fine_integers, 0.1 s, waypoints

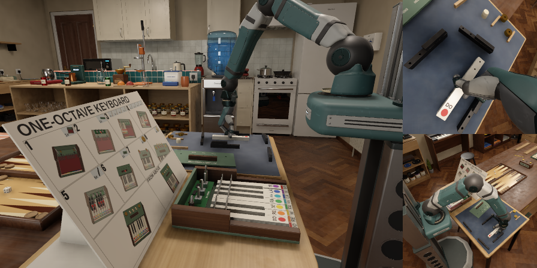R 440 -229 25, -60 -8 -80, 79 12 -61, 0, tips 66 57 104, 21 49 123, 6 40 64. Base. Camera 176 827 341, 36 -89 -28, -93 -38 -1
44046,-22864,2547,-17208,-19941,6689,0,6621,5730,10412,2105,4924,12267,556,4001,6381,0,0,0

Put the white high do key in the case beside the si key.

44033,-22667,2236,-17098,-20145,6700,0,6724,5472,10414,2020,4952,12278,554,4004,6439,11,1,-3
